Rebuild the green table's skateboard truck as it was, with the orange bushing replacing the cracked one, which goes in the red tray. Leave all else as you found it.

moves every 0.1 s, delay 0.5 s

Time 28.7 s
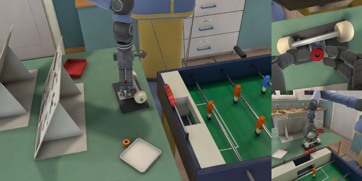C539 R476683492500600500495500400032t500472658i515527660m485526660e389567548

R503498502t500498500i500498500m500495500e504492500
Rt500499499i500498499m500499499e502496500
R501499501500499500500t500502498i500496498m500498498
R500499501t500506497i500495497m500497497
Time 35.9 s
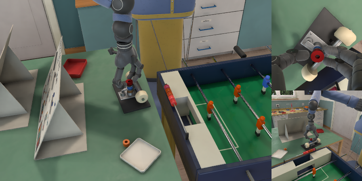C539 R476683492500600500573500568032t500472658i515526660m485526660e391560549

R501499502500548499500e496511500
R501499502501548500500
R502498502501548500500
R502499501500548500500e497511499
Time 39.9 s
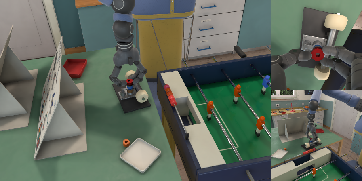C539 R477683492500600500580500559022t500477658i515522660m485520660e397548550

R502498501499450501500e511487500
R502498501499450500500
R502499501500451500500e510487501
R501499501500451500500
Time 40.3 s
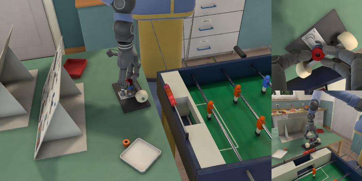C539 R477683491500600500510500599021t500477658i515522660m485520660e401542550

R502498501500450500500
R502499501499450500500e513488501
R501499501499451500500
R501498502500451501500
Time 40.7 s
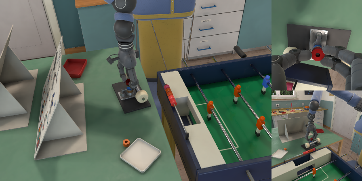C539 R478683491500600500448500585021t500477658i515522660m485520660e406536551

R501499502500451501500e515488500
R502499502500451500500
R501498502500451500500
R500499501499452500500e506496500
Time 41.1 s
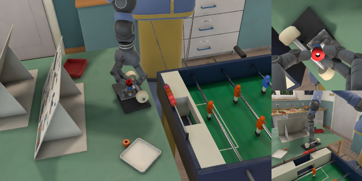C539 R478683491500600500404500527021t500477658i515522660m485520659e412529552

R500499501499457500500e496505498
R500499501500466500500e486514496
R500499501500477500500e485516496
R501498501500490500500
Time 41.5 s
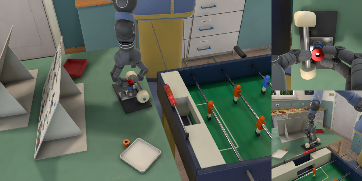C539 R478682492500600500410500455021t500477658i515522660m485520660e418524552

hold
hold
hold
Rt500506498i500493497
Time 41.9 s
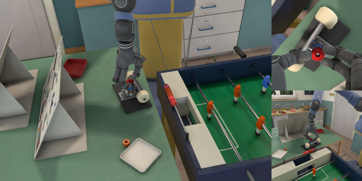C539 R478682492500600500444500417021t500477658i515522660m485520659e414526552

Rt500503499i500497498m500498499e495508498
Rt500499500i500500501m500501500e491512497
R500499501500501500500t500498500i500502500m500502500e490513497
R500499501500502500500t500497500i500503500m500503500e491513497
